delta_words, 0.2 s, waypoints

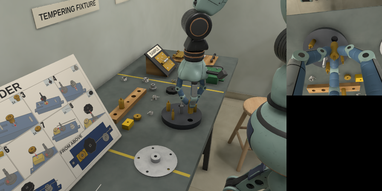R 140 414 686, 0 100 0, -88 0 -48, 13, tips 0 -15 146, 13 7 146, -11 7 146. Base. Camera 1357, -2 49 87, 100 4 0

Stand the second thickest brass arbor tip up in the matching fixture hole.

R right 2 down 21 near 2 tipaway 0 close 12t500509496i488494494m513493493
